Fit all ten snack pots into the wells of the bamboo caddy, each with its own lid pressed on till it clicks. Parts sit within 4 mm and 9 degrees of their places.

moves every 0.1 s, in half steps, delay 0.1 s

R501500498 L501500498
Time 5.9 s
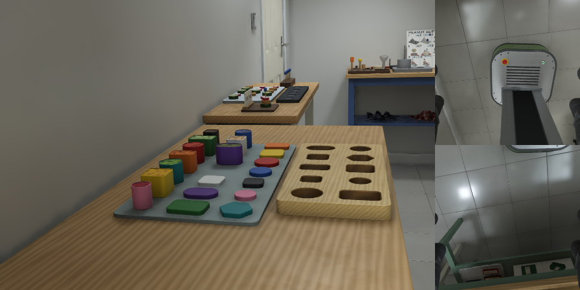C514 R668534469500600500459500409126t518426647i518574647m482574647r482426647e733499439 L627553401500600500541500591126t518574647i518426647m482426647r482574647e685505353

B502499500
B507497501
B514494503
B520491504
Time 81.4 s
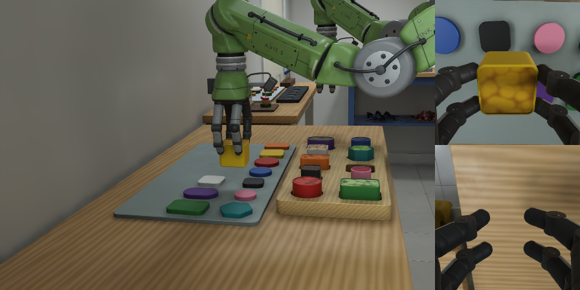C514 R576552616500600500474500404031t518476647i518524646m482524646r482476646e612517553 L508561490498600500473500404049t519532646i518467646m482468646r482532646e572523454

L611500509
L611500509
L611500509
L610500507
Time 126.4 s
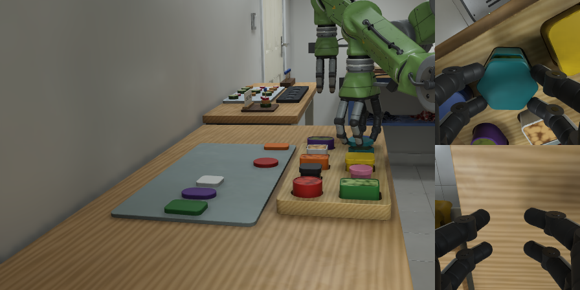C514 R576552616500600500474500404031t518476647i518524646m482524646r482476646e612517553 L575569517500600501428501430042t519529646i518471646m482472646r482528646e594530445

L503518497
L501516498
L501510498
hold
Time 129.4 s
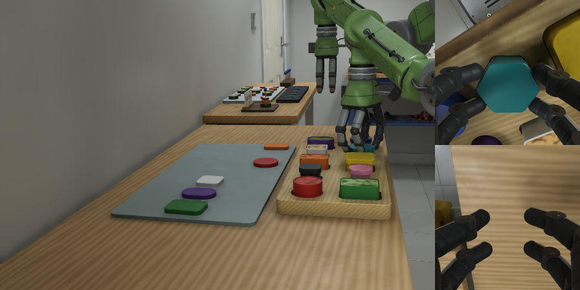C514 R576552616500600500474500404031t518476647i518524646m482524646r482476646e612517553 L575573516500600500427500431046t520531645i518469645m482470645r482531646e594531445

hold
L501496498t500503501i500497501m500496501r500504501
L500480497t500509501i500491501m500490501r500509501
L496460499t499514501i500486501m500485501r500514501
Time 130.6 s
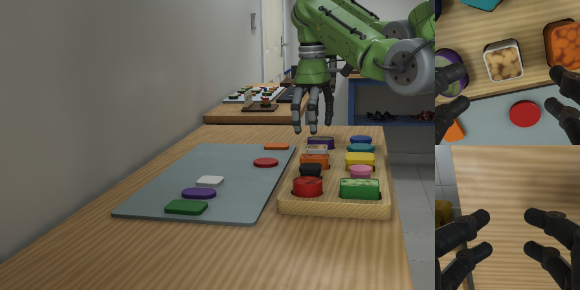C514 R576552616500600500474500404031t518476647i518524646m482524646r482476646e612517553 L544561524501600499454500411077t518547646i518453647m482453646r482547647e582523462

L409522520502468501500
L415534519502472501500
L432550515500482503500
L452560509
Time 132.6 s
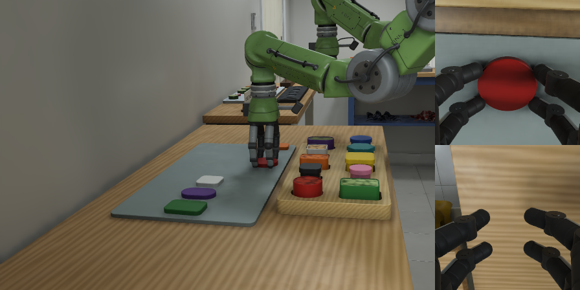C514 R576552616500600500474500404031t518476647i518524646m482524646r482476646e612517553 L521581529500600500473500404046t518531647i518469647m482470647r482530646e570528470

L503484490i500504499
L504462483t500495499
L508446460
L515444431
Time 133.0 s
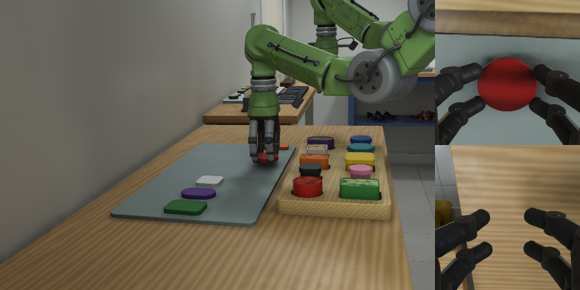C514 R576552616500600500474500404031t518476647i518524646m482524646r482476646e612517553 L522573523500600500473500404046t519531646i518469646m482470646r482531646e572528467

L518456412
L518472402
L518484397
L518492397
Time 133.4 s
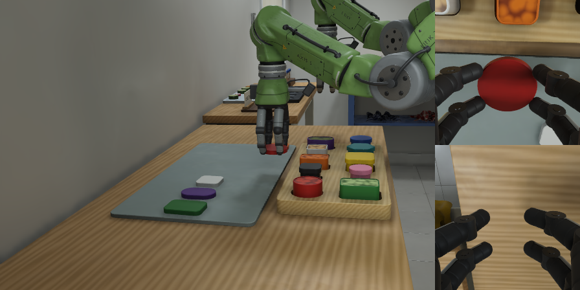C514 R576552616500600500474500404031t518476647i518524646m482524646r482476646e612517553 L526567505500600501473501404046t519531646i518469646m482470646r482531646e580529455

L518498399
L519500398
L519500398
L519500398
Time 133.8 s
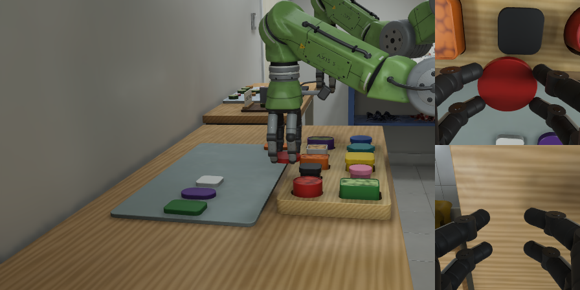C514 R576552616500600500474500404031t518476647i518524646m482524646r482476646e612517553 L530567483500600501473501404046t519531646i518469646m482470646r482531646e591530443

L518502402
L516502414
L512502437
L508502460
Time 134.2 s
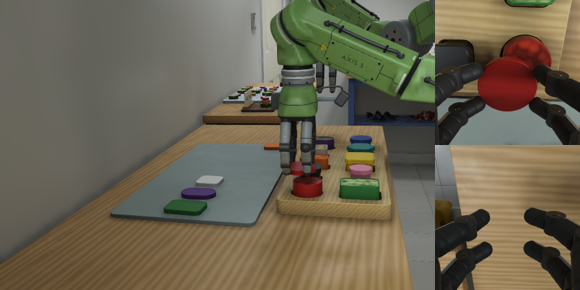C514 R576552616500600500474500404031t518476647i518524646m482524646r482476646e612517553 L533567466500600501473501404046t519531646i518469646m482470646r482531646e601529438

L504502480
hold
hold
hold
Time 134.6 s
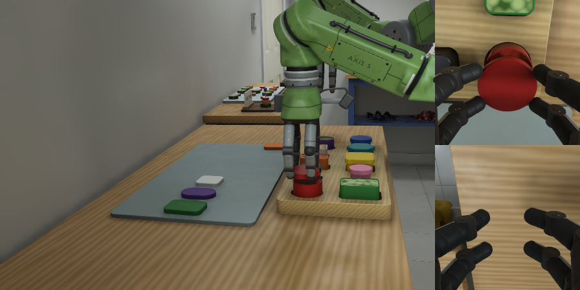C514 R576552616500600500474500404031t518476647i518524646m482524646r482476646e612517553 L533567463500600500473500404046t519531646i518469646m482470646r482531646e602529438

L510502495
L515506492
L512512492
L505518497e511502496
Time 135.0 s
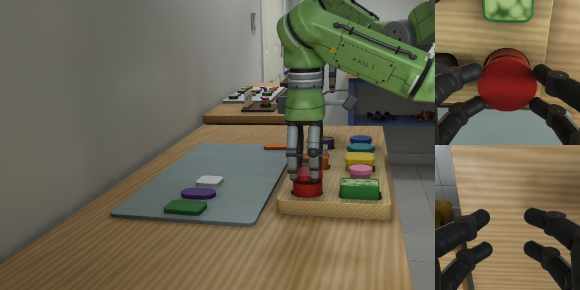C514 R576552616500600500474500404031t518476647i518524646m482524646r482476646e612517553 L535569462500600500473500404046t519531646i518469646m482470646r482531646e604529437

L501520498e507500498
L501518498
L501512498
hold
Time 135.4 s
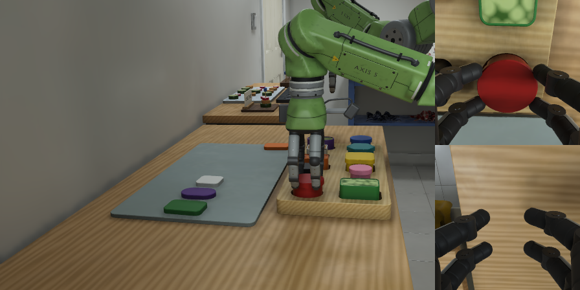C514 R576552616500600500474500404031t518476647i518524646m482524646r482476646e612517553 L535572462500600500473500404046t519531646i518469646m482470646r482531646e605529437

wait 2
Lt500486497i501516496m501517496r501486497
L501506498t500474491i501533488m501533488r501469489
L501512498t499464484i501547477m501547476r501455478
L501518498
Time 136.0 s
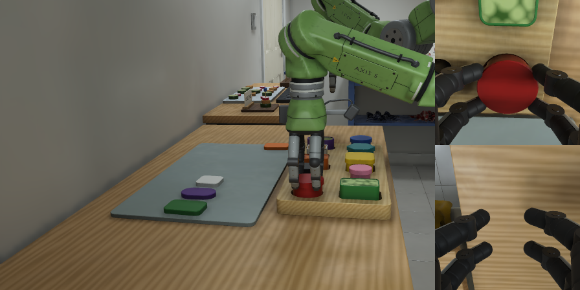C514 R576552616500600500474500404031t518476647i518524646m482524646r482476646e612517553 L535573463500600500473500404042t519529646i518471645m482472645r482528645e605530437

L503524497t499465484r501457479
L503528497t499466485i500546477r500456478
hold
L501520496
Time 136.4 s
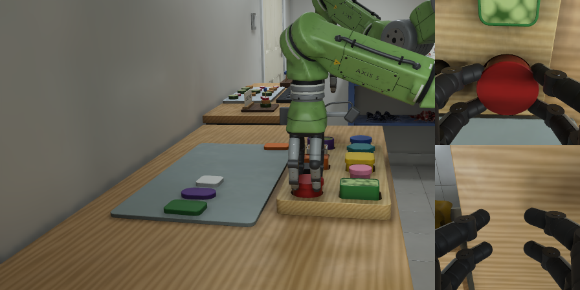C514 R577552616499600500474500404031t518476647i518524646m482524646r482476646e612517553 L535573463499600500473500404040t520528645i518472645m482473645r482528645e605530437

L501508496
L501492496
L498482499498500493500
L496474499496500489500
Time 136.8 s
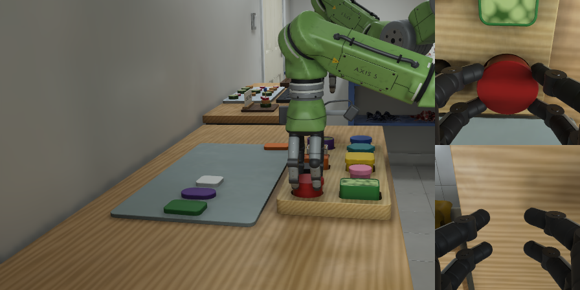C514 R576552616500600500474500404031t518476647i518524646m482524646r482476646e612517553 L535572463502600500473500404041t520528645i518471645m482473645r482528645e604529437

L498480499
L501492498
hold
hold
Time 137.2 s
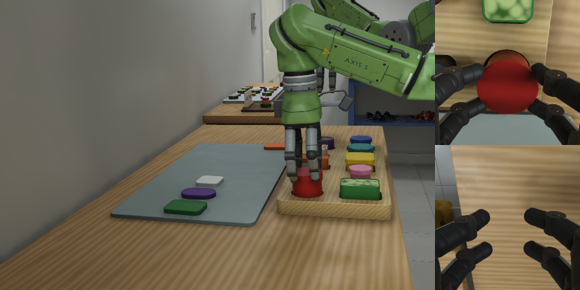C514 R576552616500600500474500404031t518476647i518524646m482524646r482476646e612517553 L535569463505600498473500404041t520528645i518471645m482473645r482528645e601527438

L503506500500500506500t499474490i500536485m500536485r500465485
L506512500504500511500t499491498i500513497m500513497r500487497
L506512500t500501500i500500501m500500501r500500501
L501512498502500504500t500501500i500499500m500499500r500501500
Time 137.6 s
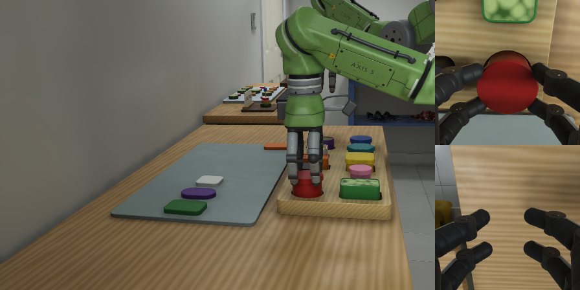C514 R576552616500600500474500404031t518476647i518524646m482524646r482476646e612517553 L535571463500600500473500404044t520529646i518470646m482471646r482529646e604530437

L501510498t500501500i500499500r500501500
Lt500501499i500499499m500499499r500501499
Lt499505500i500495500m500495500r500505500
L501502498t499506500i500494500m500493500r500506500
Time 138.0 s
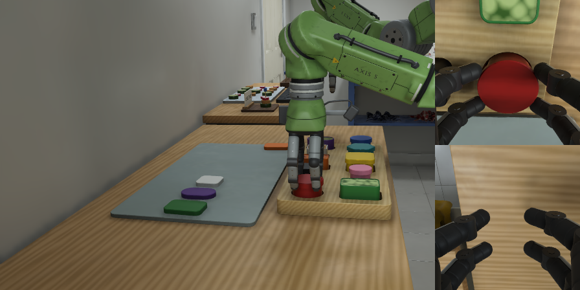C514 R576552616500600500474500404031t518476647i518524646m482524646r482476646e612517553 L535573463499600500473500404051t520534645i518466646m482468646r482533646e605530437

Lt498507501i500495501m500493501r500507501
Lt499503501m500496501r500503501
L501494498t499503501i500497501m500497501r500503501
L500478500t500506500i500493500m500493500r500507500
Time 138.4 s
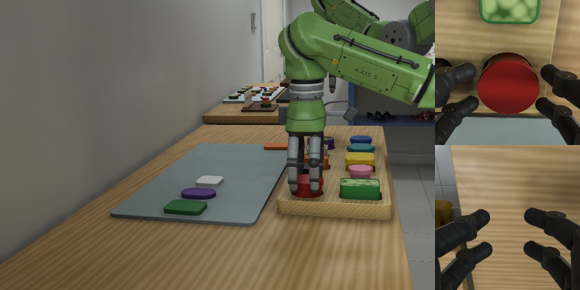C514 R576552616500600500474500404031t518476647i518524646m482524646r482476646e612517553 L535573463499600500473500404060t519538646i518462647m482462646r482538647e605530437

L492462503t500506500
L460464513m500495500
L425474523
L407486528
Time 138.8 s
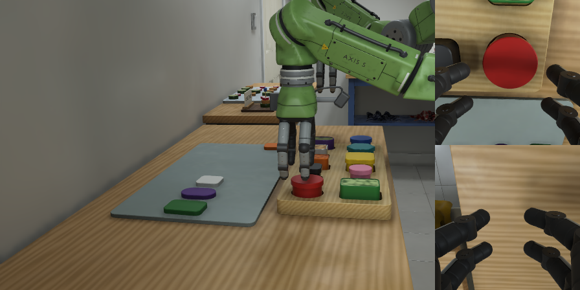C514 R576552616500600500474500404031t518476647i518524646m482524646r482476646e612517553 L526566466500600500473500404072t519544646i518456646m482456646r482544646e595528441

L402496531500498500500
L402502531
L402504531
L404508531
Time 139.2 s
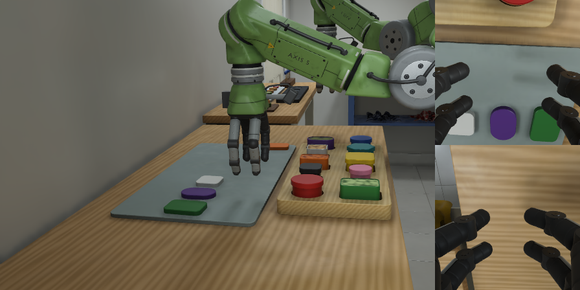C514 R576552616500600500474500404031t518476647i518524646m482524646r482476646e612517553 L505566473501600500474500403072t519544646i518456646m482456647r482544646e574526448

L407516531502498501500
L417530526
L429542521
L457540513
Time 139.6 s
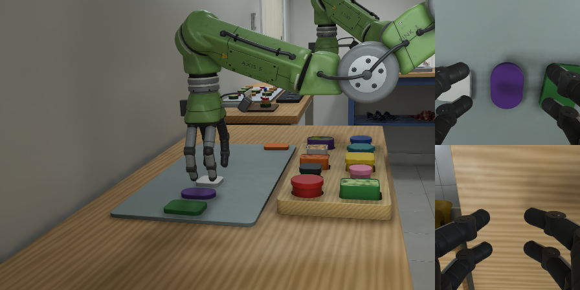C514 R576552616500600500474500404031t518476647i518524646m482524646r482476646e612517553 L486572479502600500475500403072t519544646i518456646m482456647r482544646e557524454

L483532504
L498518499
hold
hold
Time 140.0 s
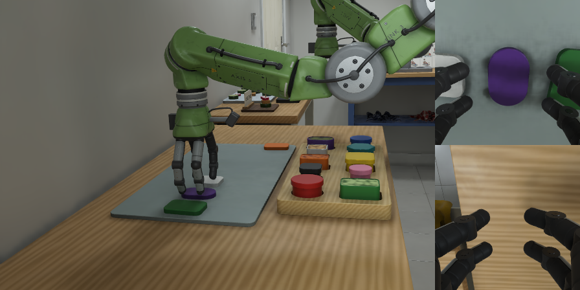C514 R576552616500600500474500404031t518476647i518524646m482524646r482476646e612517553 L484576480500600500475500403072t519544646i518456646m482456647r482544646e556524454

hold
L500514500t500497500i500503500m500503500r500497500
L498528499t500491500i500509500m500508500r500491500
L500528497t500488500i500512500m500512500r500488500
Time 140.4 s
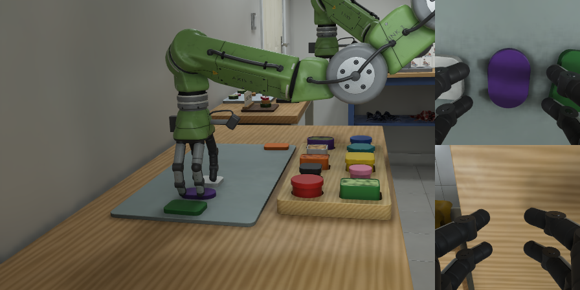C514 R576552616500600500474500404031t518476647i518524646m482524646r482476646e612517553 L483581480501600500475500403062t519539646i518461646m482460647r482540646e556525454

L501518498t500488500i500512500m500512500r500488500
L501508498t500488500i500512500m500512500r500488500
Lt500488500i500512500m500512500r500488500
L504508495t500495500i500511500m500512500r500489500
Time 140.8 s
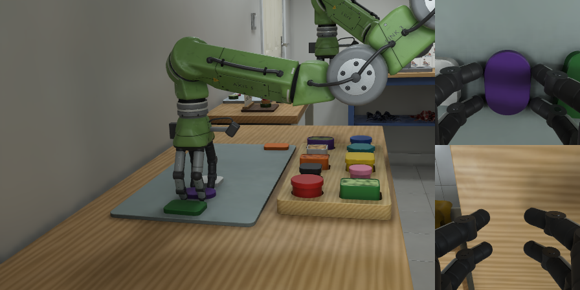C514 R576552616500600500474500404031t518476647i518524646m482524646r482476646e612517553 L483581480500600500475500403041t519527647i518470647m482471647r482528646e556525454

Lt500498500i500503500m500501500r500499500
L504506495t500496498i500507498m500505498r500496498
L505502497t500495498m500504498
L509484502
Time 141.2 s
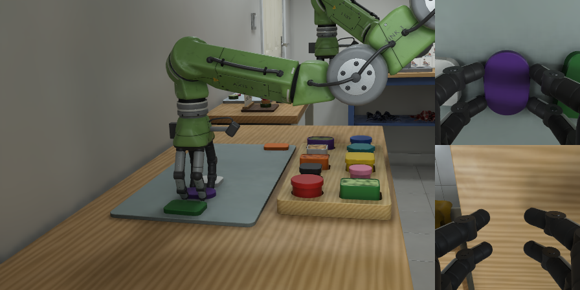C514 R576552616500600500474500404031t518476647i518524646m482524646r482476646e612517553 L484581480500600500475500403040t519527646i518471646m482472646r482528646e556525454

L519464511r500496499
L541450532
L563450552
L574460564
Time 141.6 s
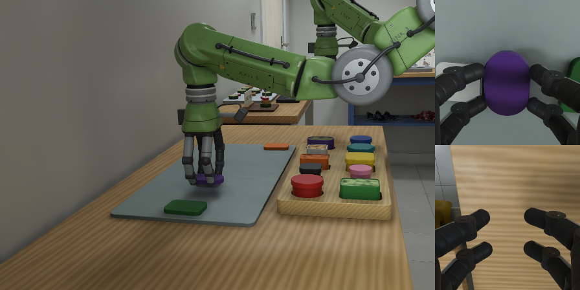C514 R576552616500600500474500404031t518476647i518524646m482524646r482476646e612517553 L491572486500600500475500403040t519527646i518471646m482472646r482528646e561525456

L579472568
L580484569
L580490569
L583492569
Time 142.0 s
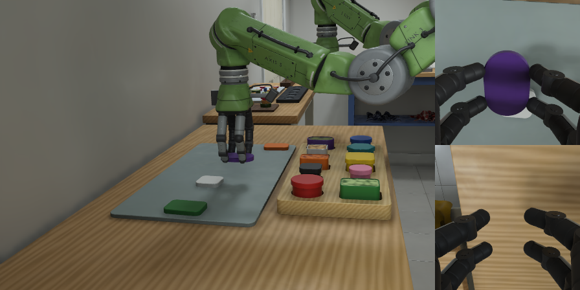C514 R576552616500600500474500404031t518476647i518524646m482524646r482476646e612517553 L508568502499600500475500403040t519527646i518471646m482472646r482528646e569526459

L583494569501502498500
L583498569
L580498569
L580500569
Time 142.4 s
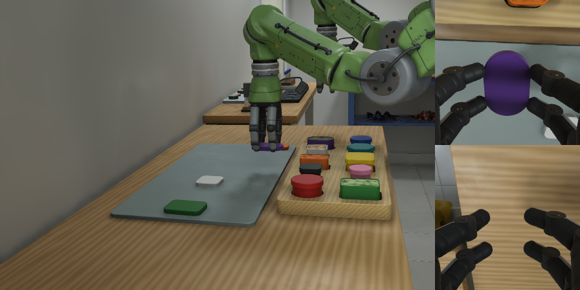C514 R576552616500600500474500404031t518476647i518524646m482524646r482476646e612517553 L526567517500600500474500403040t519527646i518471646m482472646r482528646e575528463

L580500569
L580498569
L580498566
L577498564
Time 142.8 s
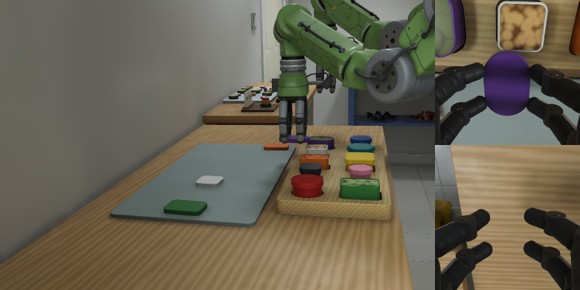C514 R576552616500600500474500404031t518476647i518524646m482524646r482476646e612517553 L543568533500600500474500403040t519527646i518471646m482472646r482528646e579528469

L571500559
L553500543
L533500526
L515498510
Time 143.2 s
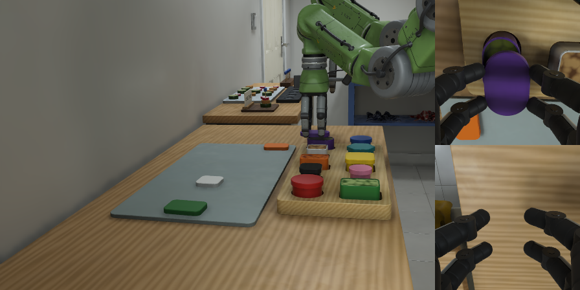C514 R576552616500600500474500404031t518476647i518524646m482524646r482476646e612517553 L555568544500600500474500403040t519527646i518471646m482472646r482528646e582527474

L504498501500502500500
hold
hold
hold
hold
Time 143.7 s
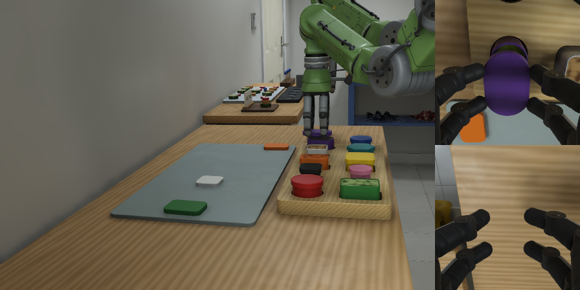C514 R576552616500600500474500404031t518476647i518524646m482524646r482476646e612517553 L555568544500600500473500404040t519527646i518471646m482472646r482528646e582527475

L508502494501502498500
L513506490501504498500
L511510491
L505516494
L503518497
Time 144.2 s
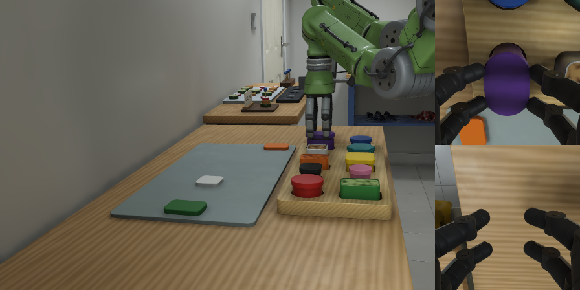C514 R576552616500600500474500404031t518476647i518524646m482524646r482476646e612517553 L557570543501600500471500404040t519527646i518471646m482472646r482528646e583528473

L501516498
hold
hold
L501506496t500492498i500511497m500508498r500491498
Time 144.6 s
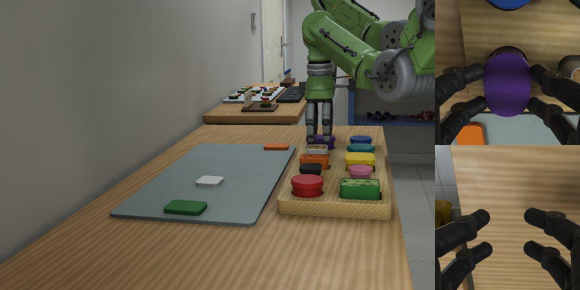C514 R576552616500600500474500404031t518476647i518524646m482524646r482476646e612517553 L557572543501600500471500404040t519527646i518471646m482472646r482528646e583529473

L501508496t500481493i500527490m500524492r500476492
L500512497t500469487i500542480m500540482r500460482
L500518497t500465483i500548474m500546476r500454476
L501522496r500455476
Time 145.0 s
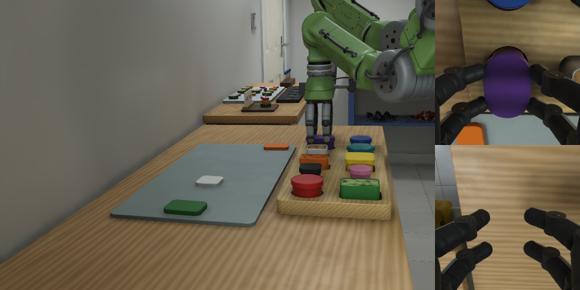C514 R576552616500600500474500404031t518476647i518524646m482524646r482476646e612517553 L557573543500600501471501404037t519526646i518473645m482474645r482526645e583529473

L501526496498500499500i500546475m500545475
Lr500455476
L502522494m500545476
L502506494
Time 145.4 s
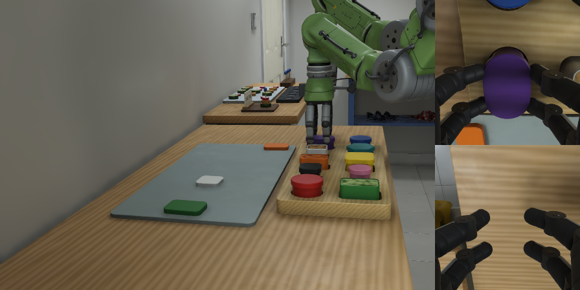C514 R576552616500600500474500404031t518476647i518524646m482524646r482476646e612517553 L557573543501600501471501404036t519525645i518473645m482474645r482526645e583529473

L501492496
L497480497497500492500
L494472498496500486500
L497478497498500490500
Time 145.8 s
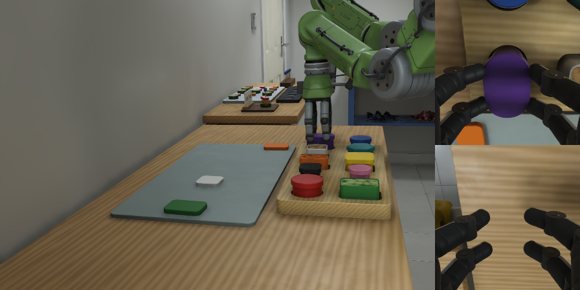C514 R576552617500600500474500404031t518476647i518524646m482524646r482476646e612517553 L556570543506600498471500404037t519525645i518473645m482474645r482526645e581527475

hold
hold
hold
L505506497502502507500t499474489i500537484m500536484r500464484
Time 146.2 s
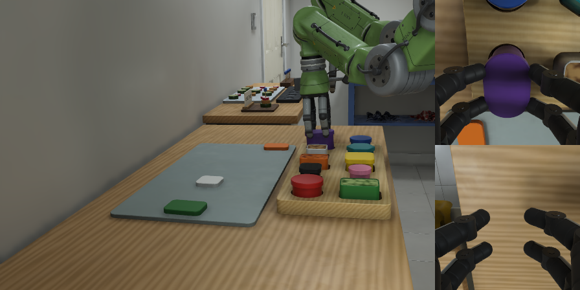C514 R576552616500600500474500404031t518476647i518524646m482524646r482476646e612517553 L556569543508600498471500404037t519525645i518473645m482474645r482526645e580526475

L507512495504502514500t500491498i500514497m500513497r500487497
L507514495t500501500i500500501m500500501r500500501
L504512495502500504500t500501500i500499500m500499500r500501500
L503510497t500502499i500499499m500499499r500501499
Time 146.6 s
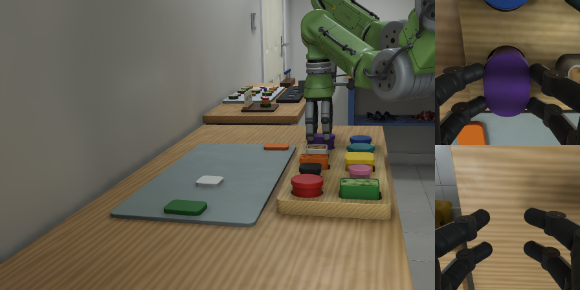C514 R576552616500600500474500404031t518476647i518524646m482524646r482476646e612517553 L557572543501600500470500405041t519528646i518471646m482472646r482528646e583528473

Li500499499m500499499r500501499
L501502498t500504500i500497500m500496500r500504500
Lt499506501i500495501m500495501r500505501
Lt499505501i500496501r500505501
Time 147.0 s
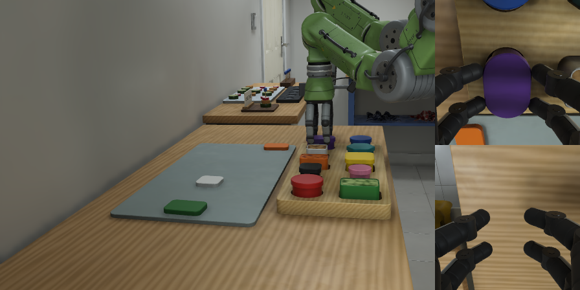C514 R576552616500600500474500404031t518476647i518524646m482524646r482476646e612517553 L557573543501600499470500405048t519531646i518468646m482469646r482531646e583529473

Li500498501r500503501
hold
Lm500499500
L498488499t500506501i500494500m500493500r500506500
L496472502t500510501i500491500m500490500r500509500
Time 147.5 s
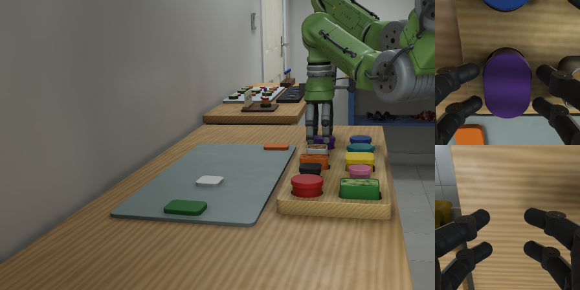C514 R576552616500600500474500404031t518476647i518524646m482524646r482476646e612517553 L557572543501600500470500405054t518535646i518465647m482465646r482535647e583529473

L485460514500498500500i500491500r500509500
L464456532500496500500t500505500
L446464551500494500500
L435484560502490501500
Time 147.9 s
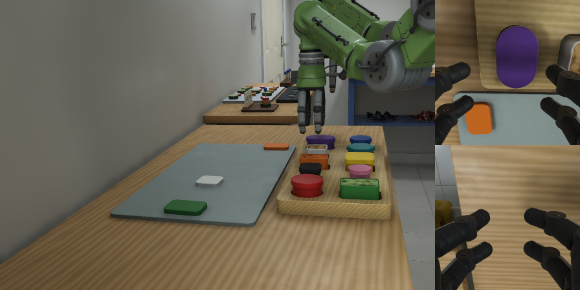C514 R576552616500600500474500404031t518476647i518524646m482524646r482476646e612517553 L549564550501600499473500404071t519544647i518457647m482457646r482543647e578522482

L434504564502490501500m500499500
L437518561502490501500
L446532551
L459550536503496503500
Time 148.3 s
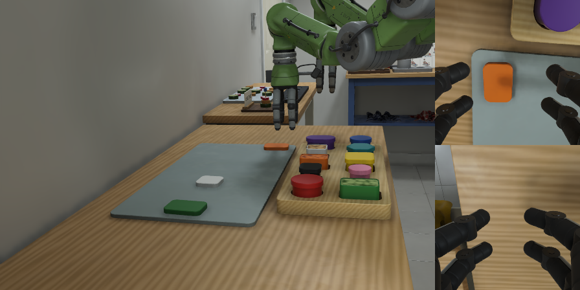C514 R576552616500600500474500404031t518476647i518524646m482524646r482476646e612517553 L535568563501600499479499402072t519544647i518456647m482457646r482544647e569513494

L476552522
L492538509
L500522500
L503510497
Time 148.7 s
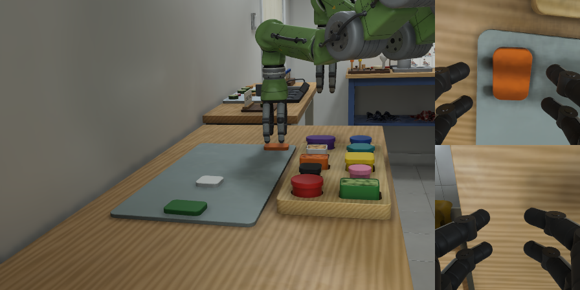C514 R576552616500600500474500404031t518476647i518524646m482524646r482476646e612517553 L532576566500600499480500402072t519544647i518456647m482456646r482544647e567511497

hold
hold
L501514493t500498500i500503500m500503500r500497500
L499528489500502500500t500492500i500508500m500509500r500492500
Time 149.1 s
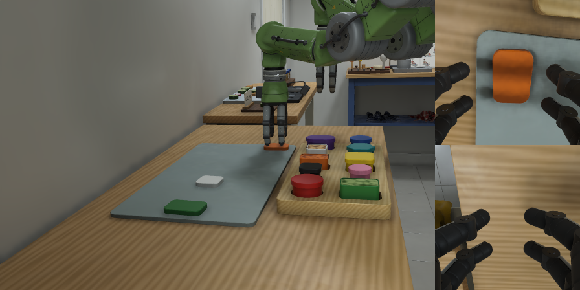C514 R576552616500600500474500404031t518476647i518524646m482524646r482476646e612517553 L532579566500600500480500402070t519543647i518457647m482457646r482543647e567511497

L499528492t500488500i500512500m500512500r500488500
L500516497t500488500i500512500m500512500r500488500
L503508497t500488500i500512500m500512500r500488500
L502508494t500487500i500512500m500512500r500488500
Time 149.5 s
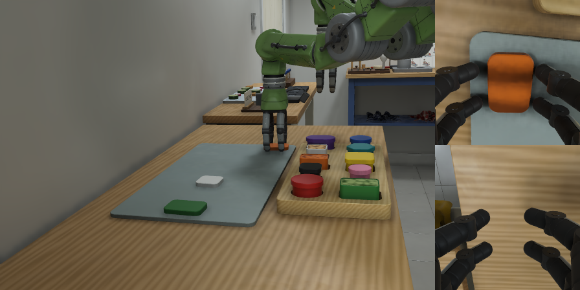C514 R576552616500600500474500404031t518476647i518524646m482524646r482476646e612517553 L532581566500600500479500402047t519530647i518468647m482470647r482532647e567511497

Lt500494500i500512500m500511500r500488500
Lt500498499i500502499m500502499r500498499
L502508494t500495498i500507498m500507498r500493498
L504502493
